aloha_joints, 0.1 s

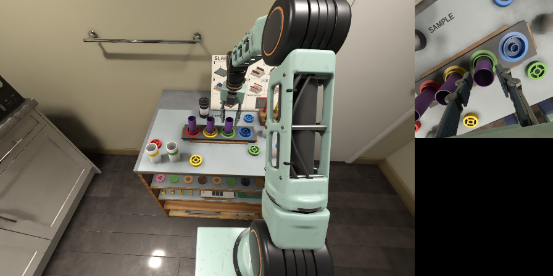R joints 0 38 7 89 -6 53 24, 575 40 126, -1 -1 -100, -27 -96 1, 50. Torso joints 394. Base. Camera -3 136 686, 64 1 -77, 2 -100 0
[0.007, 0.669, 0.120, 1.557, -0.100, 0.928, 0.423, 0.36, 0.394, 0.000, 0.000, 0.000]

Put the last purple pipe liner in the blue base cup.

[0.008, 0.649, 0.121, 1.552, -0.097, 0.951, 0.421, 0.36, 0.394, 0.000, 0.000, 0.000]
